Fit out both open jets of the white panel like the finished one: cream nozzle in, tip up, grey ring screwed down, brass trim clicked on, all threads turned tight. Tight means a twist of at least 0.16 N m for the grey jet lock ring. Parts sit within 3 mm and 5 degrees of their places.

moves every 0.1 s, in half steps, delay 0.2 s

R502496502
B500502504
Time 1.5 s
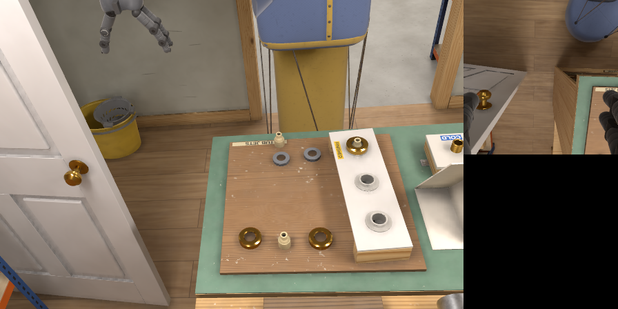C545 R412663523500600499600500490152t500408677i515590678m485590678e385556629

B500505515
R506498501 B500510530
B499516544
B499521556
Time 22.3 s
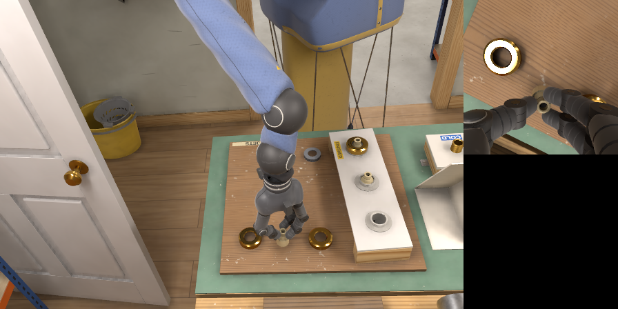C545 R502725404500600500592500539005t500485676i515512678m485513678e456590495

R570420507
R591440506e553478480
R601460507
R606474506
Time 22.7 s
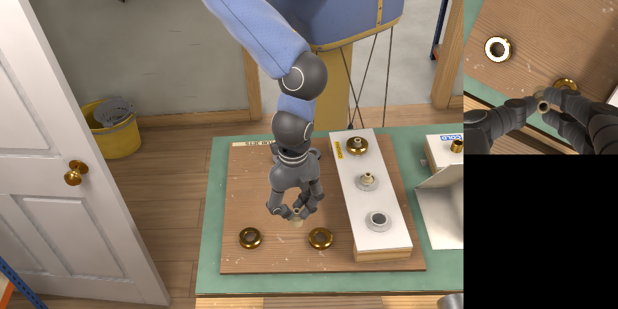C545 R516708405500600500592500539005t500485676i515512678m485513678e463581496

R609480508
R609488508
R607494509
R597496507
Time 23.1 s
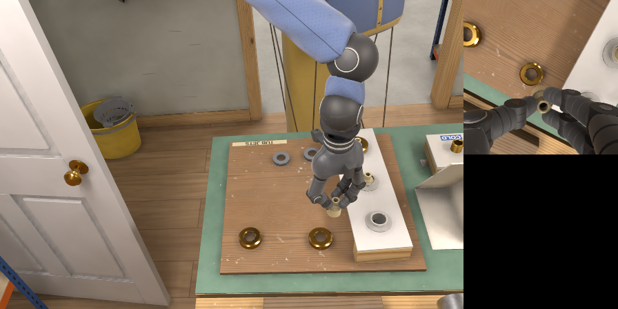C545 R542705406500600500592500539005t500485676i515512678m485513678e477578491

R582500507
R560500503
R540500505
R521496505
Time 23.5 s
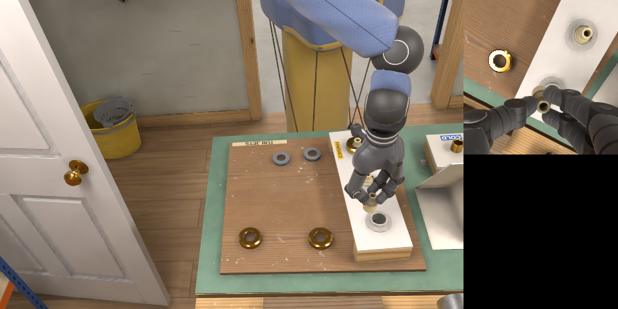C545 R556705407500600500592500539005t500485676i515512678m485513678e489577487

hold
hold
hold
R502500501501502496500
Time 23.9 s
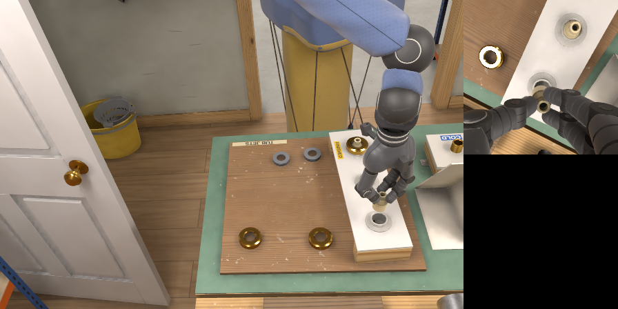C545 R559705407500600500592500539005t500485676i515512678m485513678e490577486

R503506497504502495500
R503520497504500493500
R503534499503498492500
R499536502502500494500e487538483
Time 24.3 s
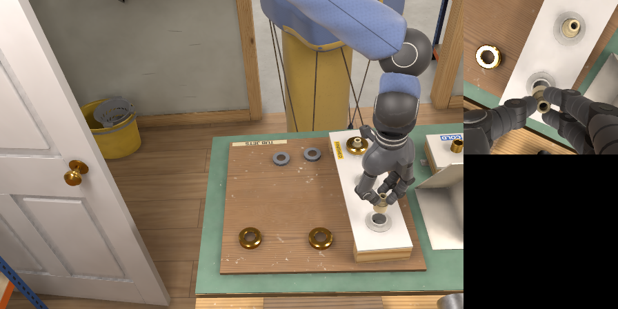C545 R560707406503600502592496538005t500485676i515512678m485513678e489580485

R499528502e492532485
R501520503
R503512503
R503510505
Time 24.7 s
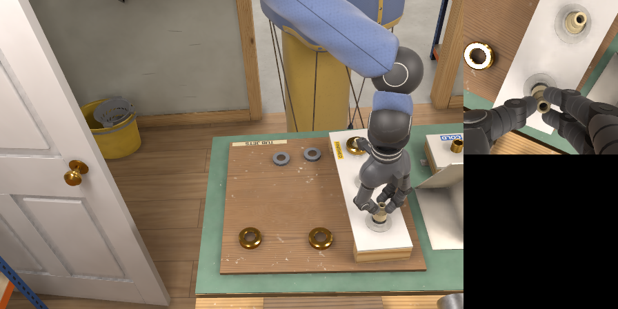C545 R559715406506600504592493538005t500485676i515512678m485513678e487585483

R501514504t500504499m500495498
R499518502
R499520502
R501518503
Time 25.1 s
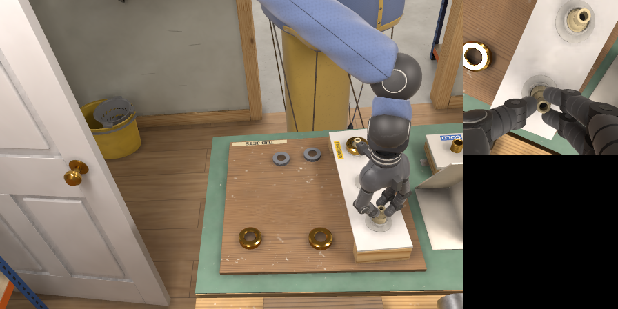C545 R559719406506600504592493538005t500484677i515512678m485512678e487587482

R503512503
R503506503
R501502504
hold
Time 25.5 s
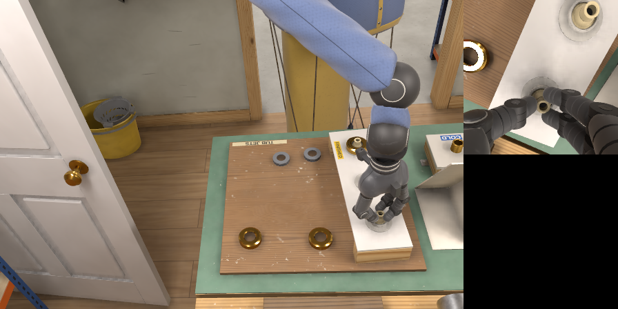C545 R559722406506600503592493538005t500484677i515512678m485512678e487589481

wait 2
R501498503t500502499i500498499m500498499
Rt500501500i500500501m500499500
Rt500498500i500502500m500502500
R501496503t500497500i500503500m500503500
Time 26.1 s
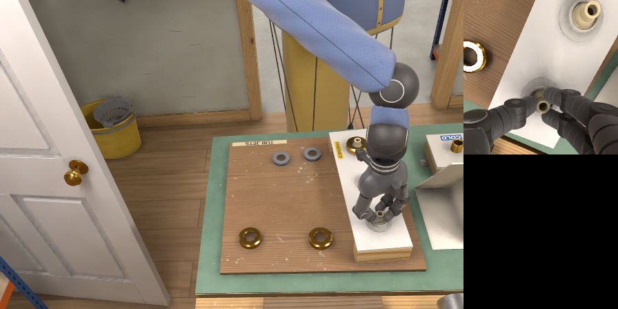C545 R559722406506600503592493538006t500484677i515512678m485512678e487589481

Rt500496500i500504500m500504500
Rt500493500i500510500m500509500
Rt500486500i500516500m500516500
Rt500479500i500522500m500522500
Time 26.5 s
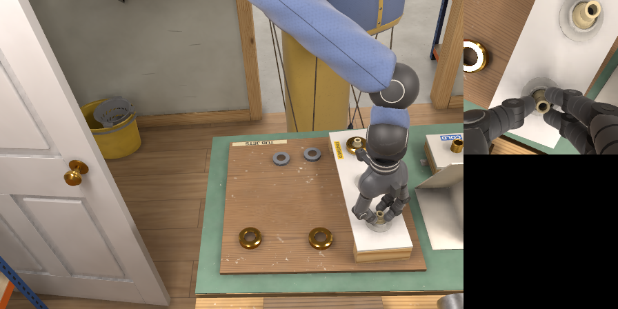C545 R559722406506600503592493538013t500480677i515516678m485516678e487589481

R501480504500492500500t500484500
R499460510499480502500
R490446535497468501500m500504500
R478446564497458501500
